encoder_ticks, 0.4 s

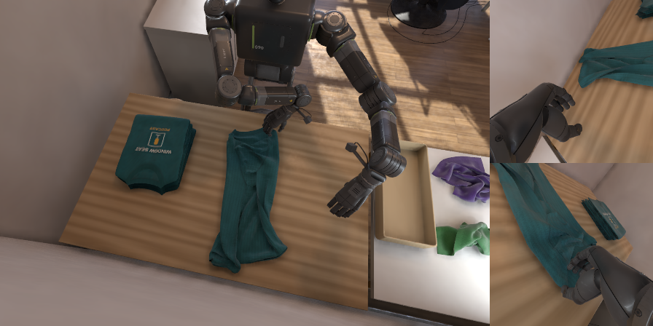R joints 76 -15 -106 92 65 -115 165, 302 90 44, 0 -1 -100, 57 -82 1, 34, tips 15 22 124, 21 71 126, 4 71 125, -13 72 122, -28 74 110. L joints 76 40 -47 55 78 -76 -29, 640 344 222, 0 0 -100, -82 57 0, 40, tips 15 -19 125, 21 -74 125, 4 -74 125, -13 -75 121, -28 -76 110. Torso joints 313. Base. Camera 927 88 1070, -39 -9 -92, -21 98 -1
2908,1873,842,3090,2784,735,3923,34,15,22,124,21,71,126,4,71,125,-13,72,122,-28,74,110,2908,2507,1511,2677,2939,1187,1720,40,15,-19,125,21,-74,125,4,-74,125,-13,-75,121,-28,-76,110,313,0,0,2048

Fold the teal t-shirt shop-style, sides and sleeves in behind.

2907,1864,838,3074,2781,738,3914,34,15,22,124,21,72,126,4,71,125,-13,72,122,-28,74,110,2908,2507,1511,2677,2939,1187,1719,40,15,-19,125,21,-74,125,4,-74,125,-13,-75,121,-28,-76,110,313,0,0,2048
